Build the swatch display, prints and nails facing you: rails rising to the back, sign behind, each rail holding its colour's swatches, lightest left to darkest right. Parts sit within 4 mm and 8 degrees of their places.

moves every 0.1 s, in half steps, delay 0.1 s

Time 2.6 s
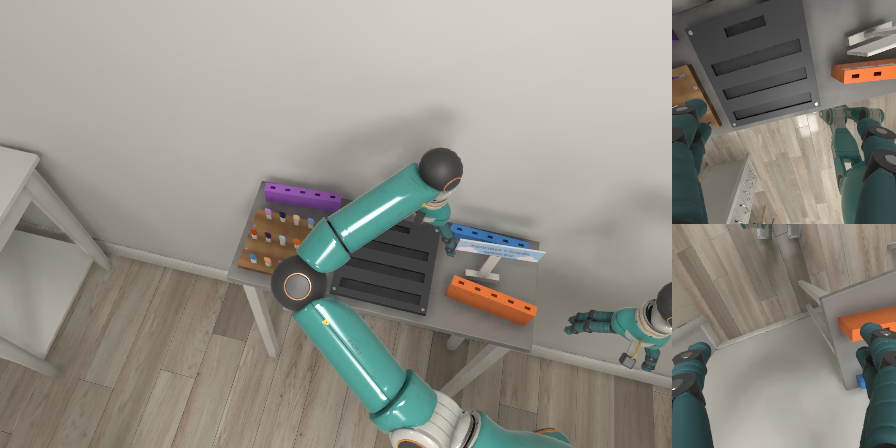C563 R635749316500600500415500553126t500425646i512574647m488574647e698703277 L546744370500600501585500448126t500575645i512426647m488426647e489708328

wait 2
B500503501
B499506501
B498508502
B498511502
B498513503
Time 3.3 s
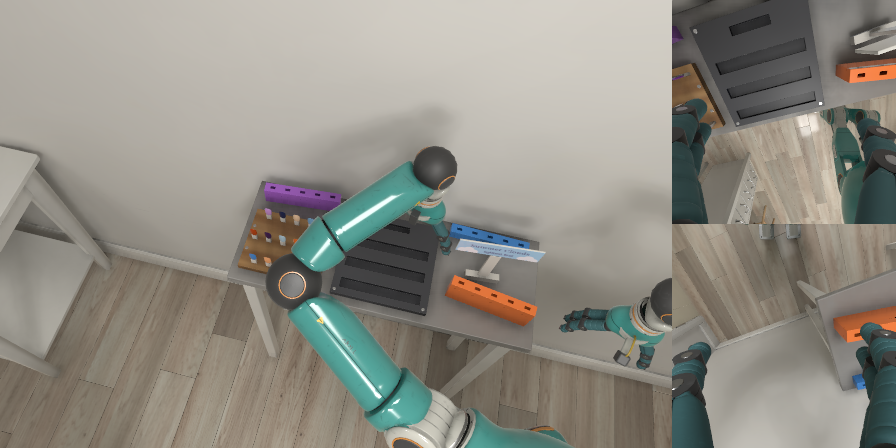C563 R632749317500600500415500552126t500425646i512574647m488574647e695703278 L543744371500600501585500448126t500575645i512426647m488426647e486708329

B497516504
B497518505
B496521505
B496523505
B496525505
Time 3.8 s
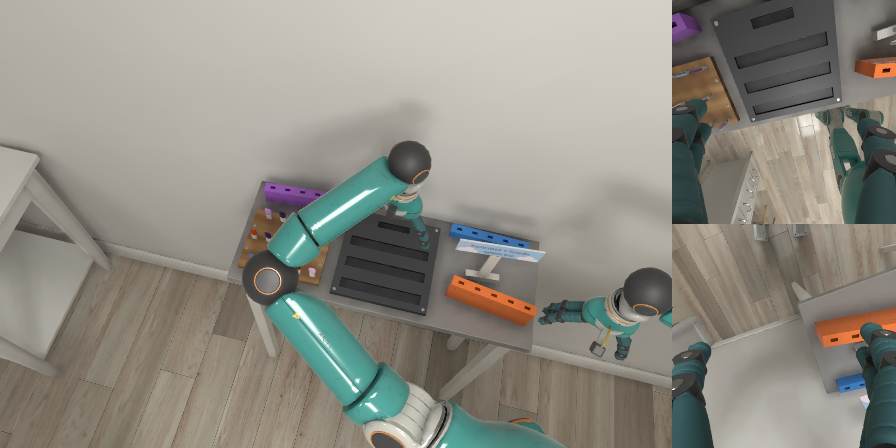C563 R624749321500600500414500551126t500425646i512574647m488574647e686703283 L533744374500600501586500449126t500575645i512426647m488426647e477708330

B495527506
B494529507
B494531507
B494533508
B494535508
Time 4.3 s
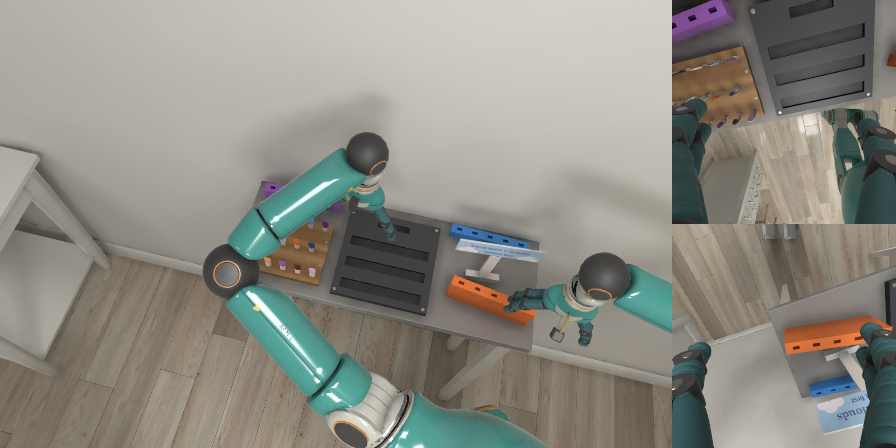C563 R607749327500600500413500549126t500425646i512574647m488574647e671703290 L516744377500600501587500451126t500575645i512426647m488426647e460708333

B494536508
B494536508
B493537509
B493539509
B493540509
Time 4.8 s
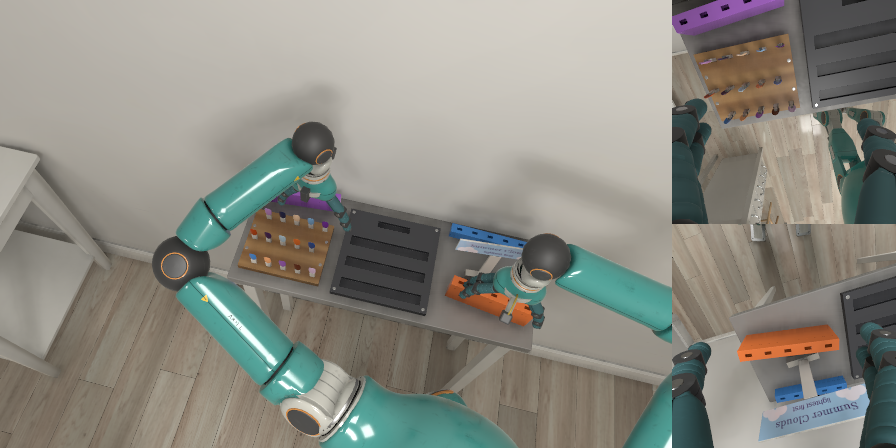C563 R584749335500600500411500546126t500425646i512574647m488574647e651703300 L491744383500600501589500454126t500575645i512426647m488426647e439708336

B493540509
B492540509
B492541509
B493541510
B493540510
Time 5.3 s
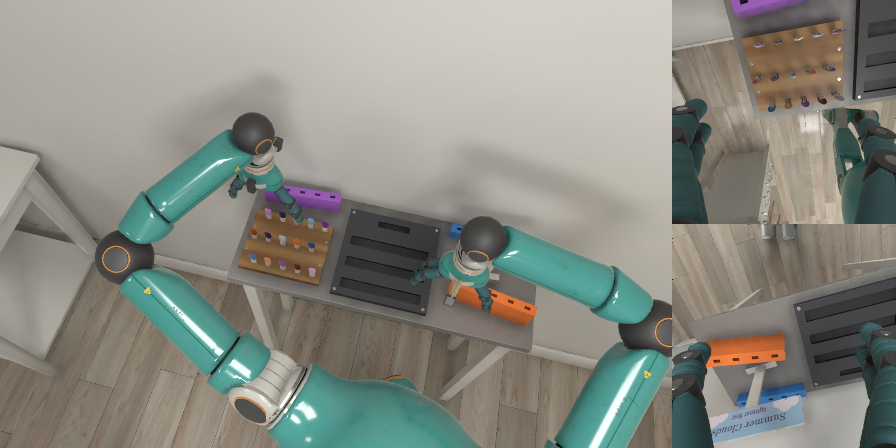C563 R562749342500600500410500543126t500425646i512574647m488574647e628703310 L467744386500600501590500457126t500575645i512426647m488426647e415708338

B493540509
B493539509
B493538509
B493537509
B493537508
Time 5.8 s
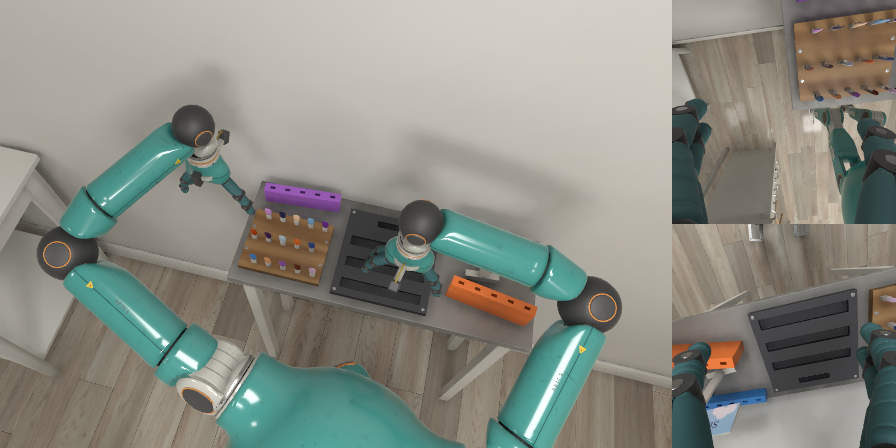C563 R536749349500600500408500540126t500425646i512574647m488574647e605703319 L439744390500600501592500460126t500575645i512426647m488426647e391708340

B493536508
B494534508
B494532508
B495531507
B495529506
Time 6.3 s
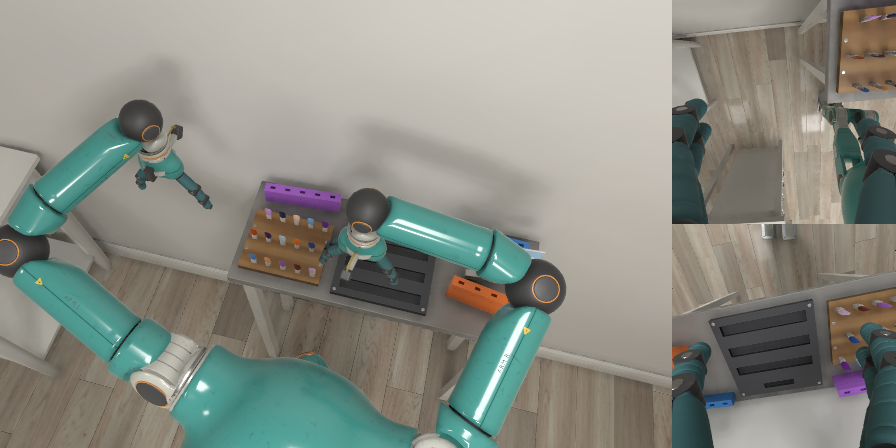C563 R515749354500600500407500537126t500425646i512574647m488574647e585703326 L417744392500600501593500463126t500575645i512426647m488426647e370708341

B495527506
B495525506
B496523505
B497520505
B497518504
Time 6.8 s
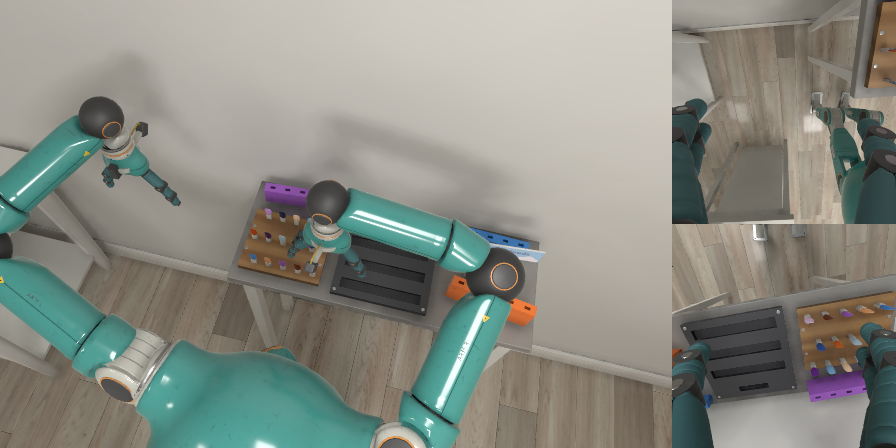C563 R499749357500600500406500535126t500425646i512574647m488574647e569703331 L401744393500600501594500465126t500575645i512426647m488426647e354708341

B497515504
B498513503
B498510502
B499508501
B499505501
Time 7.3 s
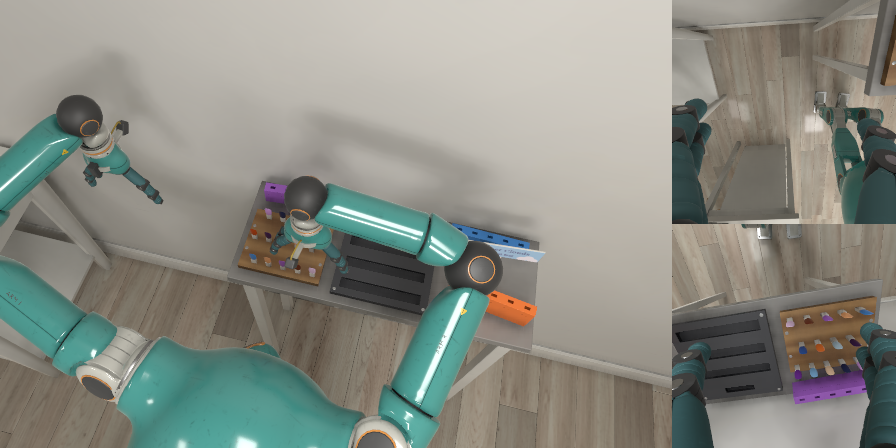C563 R491749359500600500406500534126t500425646i512574647m488574647e560703334 L392744394500600501594500466126t500575645i512426647m488426647e346708341

hold
hold
hold
hold
hold
